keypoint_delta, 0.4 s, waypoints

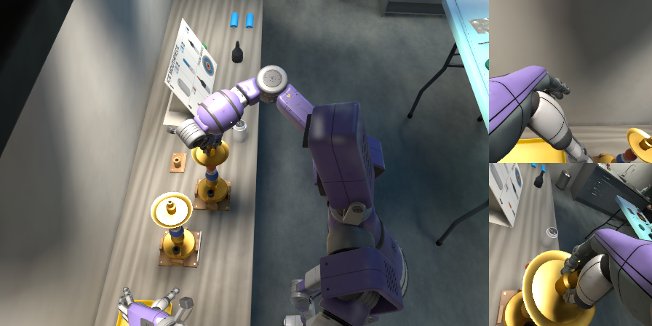R -98 1218 956, 0 100 1, 53 -1 85, 18, tips 9 29 123, 25 61 125, 6 64 126, -10 43 56. L -206 1049 382, -3 64 77, 100 0 4, 96, tips 15 12 123, 21 -106 124, 4 -106 125, -13 -107 122. Base. Camera 1522, 1 81 59, 100 -2 0

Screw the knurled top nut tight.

R501500501506500510493500488t500499500i500501499m499500500r500500500 L501500500 B500500500
